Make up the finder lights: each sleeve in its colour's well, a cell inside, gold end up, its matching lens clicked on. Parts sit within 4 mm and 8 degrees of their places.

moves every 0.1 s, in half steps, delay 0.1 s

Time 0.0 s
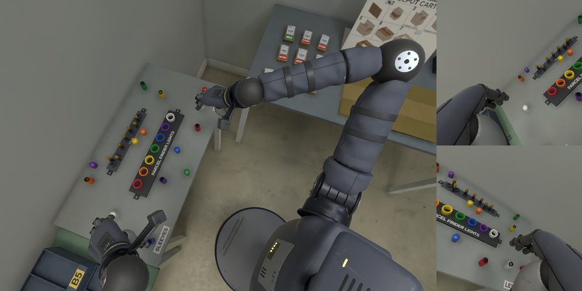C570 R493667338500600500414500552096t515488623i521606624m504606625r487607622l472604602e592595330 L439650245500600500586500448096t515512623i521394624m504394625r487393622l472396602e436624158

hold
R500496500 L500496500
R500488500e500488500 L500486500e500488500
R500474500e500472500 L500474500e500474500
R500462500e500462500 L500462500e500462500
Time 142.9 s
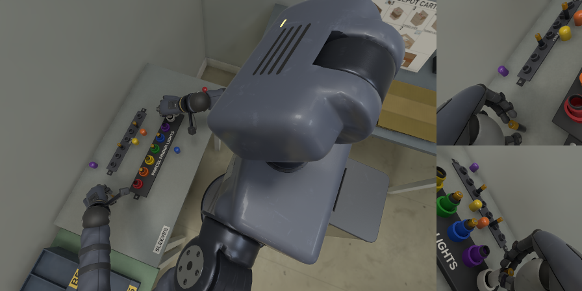C570 R445711361478593529403477498009t517536624i523558625m506560624r490541561l478540556e556678370 L394717275500600500569500428022t515472624i523435625m506435626r490460566l479461559e436642186

R503526506t499500500r500500502
R499522508t498500500l501500501 L499502504498500500500
Rt498502499l501500501
Rt498505499
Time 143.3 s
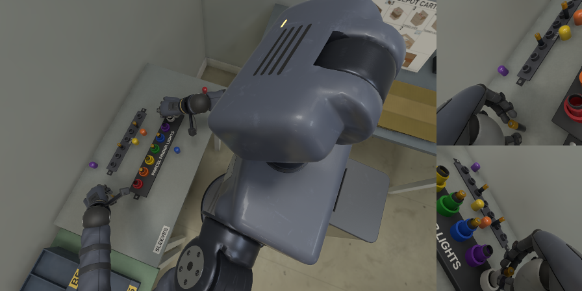C570 R445712361478593529403477498012t517533625i523558625m506561624r490541563l479540557e556678369 L394717275500600500569500428022t515472624i523435625m506435626r490460566l479461559e436642186

Ri500499500m500498501r500500499l500500499 L498500502
R501514508t499505499
R501508506500500498500t500501500m500499500l500500499
R501504506t500499500i500501500m500501500r500500501l500500501
R501504508501502496500t500497500i500503500m500502500
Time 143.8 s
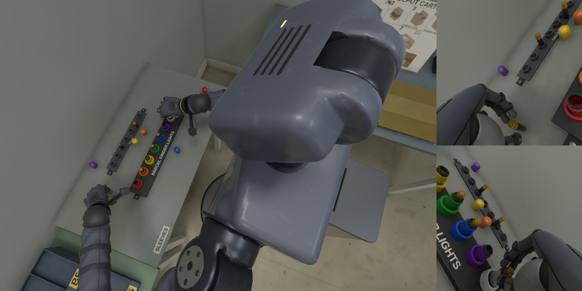C570 R445712361478593529403478498012t518533625i523558625m506561624r490541562l478540556e557678369 L394717275500600500569500428022t515472624i523435625m506435626r490460566l479461559e436642186

R501504508503504493500t499497500i500503500m500502500
R499510506505504491500t499497500
R499514504505502491500
R499516506503502493500i500501500m500501501
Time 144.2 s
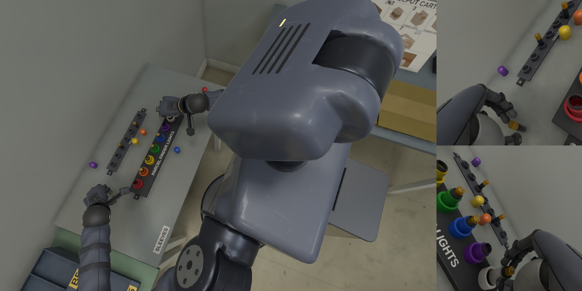C570 R445712362483593532402482499018t517530625i523561625m506563623r490541563l478540557e554679369 L394717275500600500569500428022t515472624i523435625m506435626r490460566l479461559e436642186

R501518508
Rm500502502
R503518506m500503503
hold
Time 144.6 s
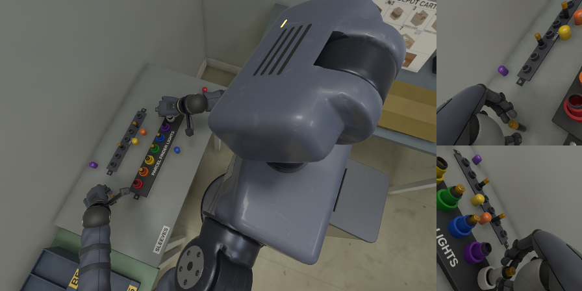C570 R444712362483593533402482500019t517529625i523562625m506562622r490541563l478540557e553679369 L394717275500600500569500428022t515472624i523435625m506435626r490460566l479461559e436642186

hold
R502508502500500498500t500499500i500501500m500505504
R502502500500500500500t500499499m500506504
R500500502m500506504
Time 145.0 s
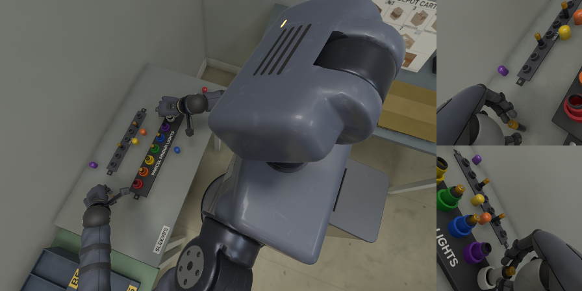C570 R445713362483593533402482500022t517528624i523563625m506567626r490541563l478540557e554679369 L394717275500600500569499428022t515472624i523435625m506435626r490460566l479461559e436642186

R499498504m500499500
Rm500496498
R502502502t500500501
R501506504
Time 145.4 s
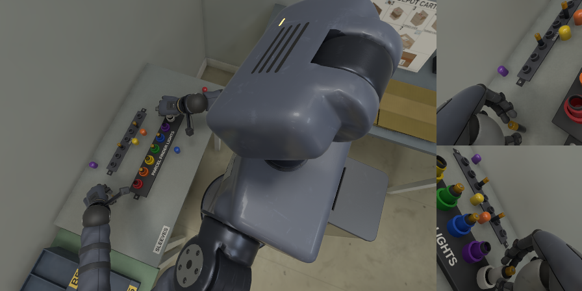C570 R445712363483593533402482500021t517528624i523563625m506564625r490541563l478540557e554679369 L394717275500600500569500428022t515472624i523435625m506435626r490460566l479461559e436642186

R499508504
R499508504
R500508502m500499500
hold
